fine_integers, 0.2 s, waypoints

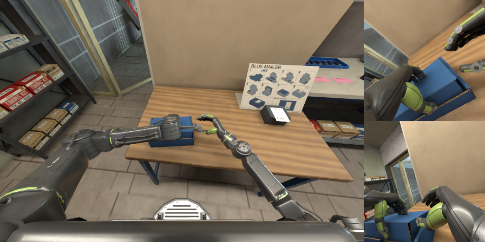R 483 -88 141, 31 89 -33, 85 -10 52, 41, tips 15 19 125, 21 74 126, 4 75 125, -12 75 122, -28 77 109. L 478 31 108, 16 2 -99, -99 -5 -16, 73, tips 20 -2 124, 22 -89 125, 6 -91 125, -12 -89 121, -28 -95 107. Base. Head 0 50. Camera 98 -1 624, 64 0 -77, 0 -100 0
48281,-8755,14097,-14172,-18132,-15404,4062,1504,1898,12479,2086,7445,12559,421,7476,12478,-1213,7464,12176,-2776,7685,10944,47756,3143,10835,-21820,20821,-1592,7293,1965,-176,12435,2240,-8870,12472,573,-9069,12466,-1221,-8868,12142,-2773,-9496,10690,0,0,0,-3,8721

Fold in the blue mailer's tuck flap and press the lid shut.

48313,-8745,14087,-14168,-18123,-15407,4075,1493,1925,12477,2091,7471,12524,418,7468,12481,-1245,7515,12187,-2740,7701,10910,47728,3095,10513,-21929,20994,-1434,5737,1549,-1478,12334,2301,-8623,12492,721,-8417,12620,-1217,-8886,12142,-2790,-9605,10681,3,-2,-1,2,8720
